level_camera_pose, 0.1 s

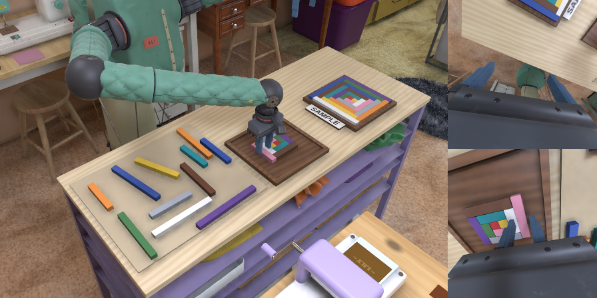R 129 940 1044, 0 100 0, -77 0 -63, 30. L 295 692 1533, 0 100 0, -64 0 -77, 110. Camera 983, 0 67 74, 100 0 0
R532735511500600500423500437030 L574673633500600500436500423110

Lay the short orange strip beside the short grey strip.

R528728509500600500423500437030
